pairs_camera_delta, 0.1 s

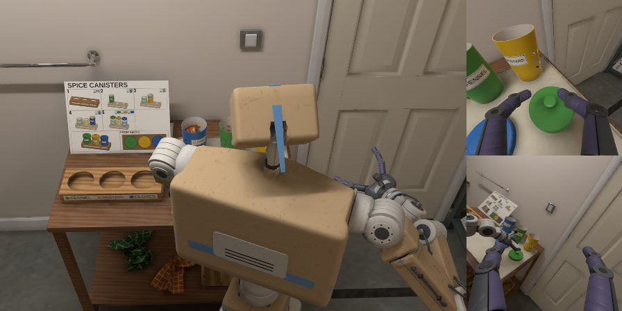R 380 30 1526, -46 -57 68, 80 -61 2, 126, tips 0 -74 146, 0 74 147. L 138 23 1929, 29 -19 94, 90 37 -21, 43, tips 0 30 146, 0 -29 147. Base. Camera 1457, 1 -72 -70

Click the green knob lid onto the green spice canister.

R: position x=+0 y=+0 z=+0 | L: position x=+5 y=+8 z=+0 rotation rx=-1.2 ry=+1.3 rz=-6.8 grip=+1 thumb thumb_x=+0 thumb_y=+0 thumb_z=+0 index index_x=+0 index_y=+0 index_z=+0 | base forward=+0 left=+0 turn_left=+0.0
